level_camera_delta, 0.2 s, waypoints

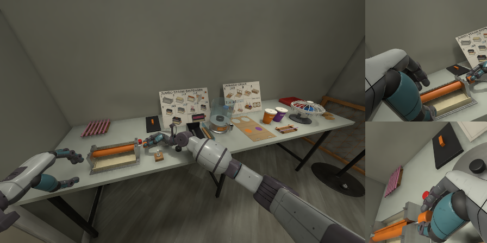R -224 521 565, -92 25 -31, -21 34 92, 23, tips 22 36 153, 30 76 154, 5 83 155. L -386 381 275, 16 82 55, 22 51 -83, 46, tips 21 -24 153, 30 -91 155, 6 -91 154. Base. Camera 589, 0 54 84, 100 0 0

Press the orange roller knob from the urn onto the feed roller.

R497499499500501500485t502524492i499488496m501487495 L500500500500500500501t500500500i500500500m500500500 B500500500
